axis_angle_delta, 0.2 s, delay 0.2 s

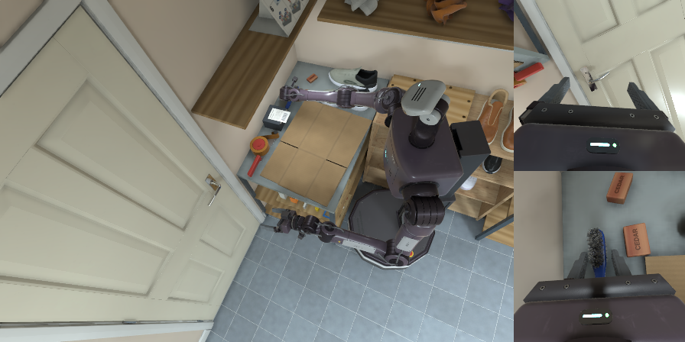R 519 -696 852, -16 -61 -77, -87 46 -19, 45. L 659 127 997, 93 -28 -25, 37 78 50, 110. Base. Camera 391 552 2394, 21 -43 -88, -97 0 -23

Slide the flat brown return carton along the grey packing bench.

right position: 0.7 3.1 3.5; rotation: -0.29 -0.61 0.73 0.7
left position: 0.6 -0.5 0.6; rotation: 0.99 -0.05 -0.10 10.2
base: 0.0 0.0 0.0
